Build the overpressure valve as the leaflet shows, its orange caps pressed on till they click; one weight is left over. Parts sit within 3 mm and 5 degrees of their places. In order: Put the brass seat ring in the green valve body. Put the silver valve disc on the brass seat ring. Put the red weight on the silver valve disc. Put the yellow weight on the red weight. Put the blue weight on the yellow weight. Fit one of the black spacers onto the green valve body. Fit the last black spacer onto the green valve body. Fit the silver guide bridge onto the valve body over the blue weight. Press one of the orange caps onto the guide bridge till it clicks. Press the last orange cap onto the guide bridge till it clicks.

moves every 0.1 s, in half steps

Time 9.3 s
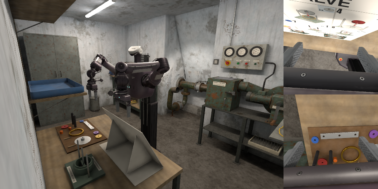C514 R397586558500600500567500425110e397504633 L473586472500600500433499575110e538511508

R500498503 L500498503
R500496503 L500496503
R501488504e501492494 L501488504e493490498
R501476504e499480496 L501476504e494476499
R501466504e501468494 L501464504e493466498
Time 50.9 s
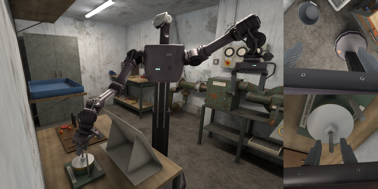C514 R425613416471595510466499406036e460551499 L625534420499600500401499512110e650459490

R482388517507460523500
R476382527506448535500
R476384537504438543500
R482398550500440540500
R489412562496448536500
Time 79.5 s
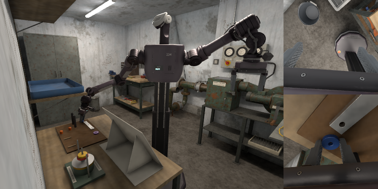C514 R366639560470595502494500400034e454548587 L625534420500600500401500512110e649459489

hold
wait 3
R502482501
R503462499
R508448488
R517444473500500504500
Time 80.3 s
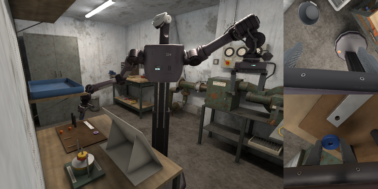C514 R367631558470595502494500400034e455548589 L625534420500600500401500512110e649459489

R531440451501498510500
R545436429501498513500
R554438416500496514500e532508509
R556442408499496516500e526508505
R558446406499494516500
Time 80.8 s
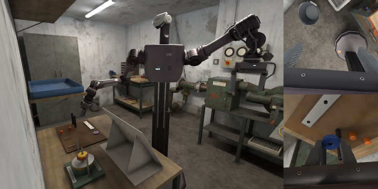C514 R380614536457590501497500400034e464550592 L625534420500600500401500512110e649459489

R559448405500492514500
R560450406500492514500
R559450405500492514500
R559450405499490513500
R559448405499488513500
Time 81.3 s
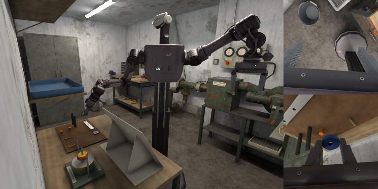C514 R397600509445583497506500400034e465553588 L625534420500600500401500512110e649459489

R560448406499486513500
R559450405498484511500
R557450403498484511500
R558450402497484508500e476532426
R556454401498484506500e489538410
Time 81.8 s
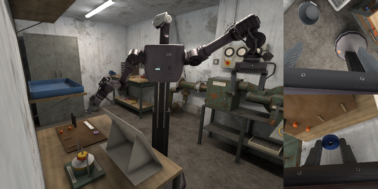C514 R413587481438578487520500402034e458559575 L625534420500600500401500512110e650459489

R554458397498484503500
R552464393500486500500
R547472390500490496500
R539484387501494491500
R531496385502498485500
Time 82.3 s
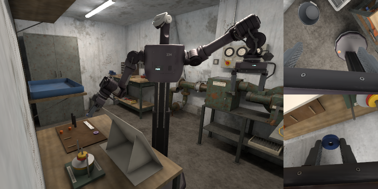C514 R426580450442580483529501404034e457566545 L625534420500600500401500512110e650459490

R519512384506502480500
R511530386506508475500
R503548395506514473500
R497562408504516472500
R493572429502514475500
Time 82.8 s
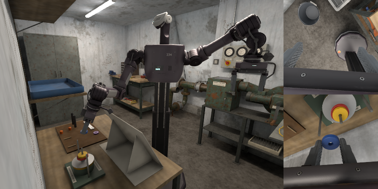C514 R428592421462592494519501402034e460560512 L625535419499600500401499512110e650459490

R492574450500512481500
R493564474499508487500
R495548492497504493500
R497528501
hold
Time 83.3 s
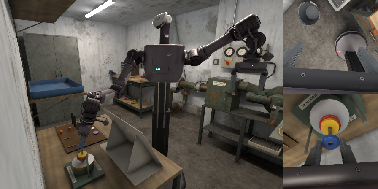C514 R427605415469595496514500401034e459555506 L625534420499600500401499512110e650459490

hold
hold
R501508503501500498500
R501516503e493488488
R501516503
R498514503
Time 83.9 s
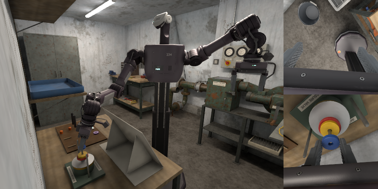C514 R427608415470595496514500401034e458554505 L625534419499600500401499512110e650459490

R500524504
R502534504
R503534502
R501526503
R501514503
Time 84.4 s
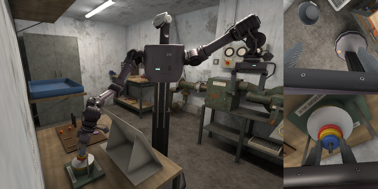C514 R426616415470595496514500401034e457554505 L625534419499600500401499512110e650459490

hold
hold
hold
R501500503500500500514
hold
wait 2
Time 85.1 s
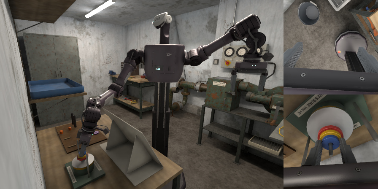C514 R427616415470595496514500401038e457554505 L625534420499600500401499512110e650459490

hold
hold
hold
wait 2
R501478503
R500454504500500500492
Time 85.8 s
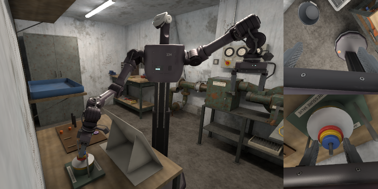C514 R427615415470595496514500401048e457554505 L625534420499600500401499512110e650459490

R501426510500498504500
R500404519499496509500
R500394538498492515500
R501396558498488522500
R499412580496486528500
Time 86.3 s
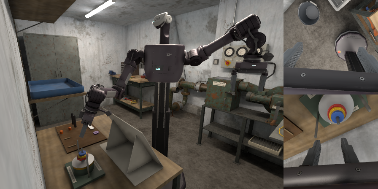C514 R427590422459591491520500402040e459559513 L625534420499600500401499512110e650459490

R495430597494484532500e490530586
R493454614494488527500
R489476626494492520500
R482498629497496512500
R476514627500498507500
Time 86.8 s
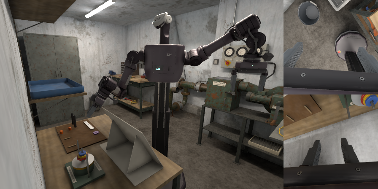C514 R425579450442580482530499404040e458566544 L625534420499600500401499512110e650459490

R468526624
R458532621501498498500e528486615
R449534617502498494500
R442534613502496494500
R434532607503492495500
